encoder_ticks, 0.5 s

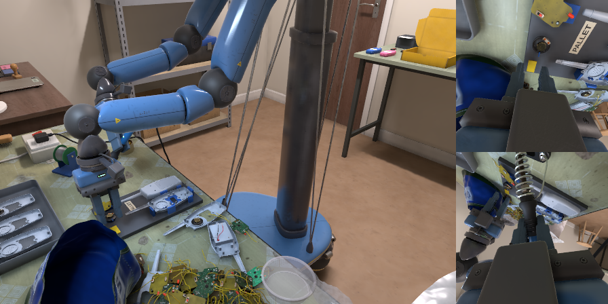R joints -32 34 50 50 -77 50, 484 230 127, -26 71 -65, -54 -67 -52, 18. L joints 23 18 75 -10 -95 -83, 491 434 57, -9 16 -98, -86 -51 0, 27. Torso joints 663. Base. Camera 301 1057 552, -12 -87 -49, -99 14 0
1686,2430,2617,2613,1174,2618,18,2310,2256,2905,1930,970,1099,27,663,0,0,2048

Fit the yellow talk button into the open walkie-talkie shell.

1688,2428,2623,2604,1030,2501,11,2310,2256,2905,1930,970,1100,27,663,0,0,2048
